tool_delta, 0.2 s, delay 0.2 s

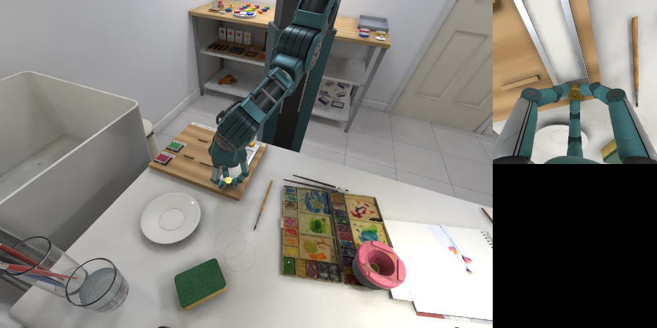R -28 498 415, 0 100 0, 35 0 -94, 19, tips 0 -18 151, 15 9 151, -15 9 152. Base. Camera 539, 4 72 69, 100 -5 0

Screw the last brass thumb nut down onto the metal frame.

R501499499500501529485t500513494i482490490m520488488 B500500500
